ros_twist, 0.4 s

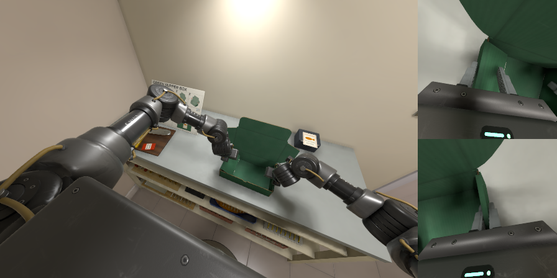R 577 -131 902, 47 -1 -88, 0 -100 1, 9. L 584 114 928, 46 -12 -88, 1 -99 15, 44. Base. Camera 118 32 1573, 62 28 -74, 42 -91 0

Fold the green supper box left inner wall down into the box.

right_twist: {linear: {x: 0.000, y: 0.000, z: 0.000}, angular: {x: 0.00, y: 0.00, z: 0.00}}
right_gripper: {position: 0.005}
left_twist: {linear: {x: -0.001, y: 0.012, z: -0.069}, angular: {x: 0.23, y: 0.01, z: 0.00}}
left_gripper: {position: 0.030}
cmd_vel: {linear: {x: 0.000, y: 0.000}, angular: {z: 0.002}}
